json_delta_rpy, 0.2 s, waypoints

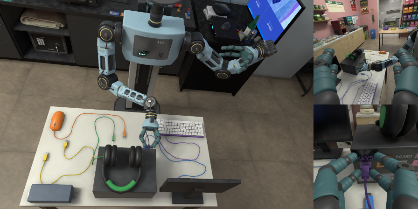R 573 19 116, 97 -3 -24, -4 -100 -1, 30, tips 19 -23 131, 19 23 131, -19 14 129, -19 -16 130. L 295 344 483, 40 -91 -7, -91 -39 -14, 112, tips 19 66 131, 19 -66 131, -19 -66 131, -19 66 131. Base. Camera 982 -114 1084, -56 15 -82, 2 99 17

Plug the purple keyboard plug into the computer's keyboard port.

{"right": {"position": {"x": -3.4, "y": -0.4, "z": -2.9}, "rotation": {"roll": -0.2, "pitch": -0.4, "yaw": 0.5}, "grip": 0.31, "thumb": {"thumb_x": 0.0, "thumb_y": -2.6, "thumb_z": 0.0}, "index": {"index_x": 0.0, "index_y": 2.7, "index_z": 0.0}, "middle": {"middle_x": 0.0, "middle_y": 2.3, "middle_z": -0.2}, "ring": {"ring_x": 0.0, "ring_y": -1.8, "ring_z": 0.0}}, "left": {"position": {"x": 0.1, "y": 0.1, "z": 0.0}}, "base": {"forward": 0.2, "left": 0.0, "turn_left": 0.0}}
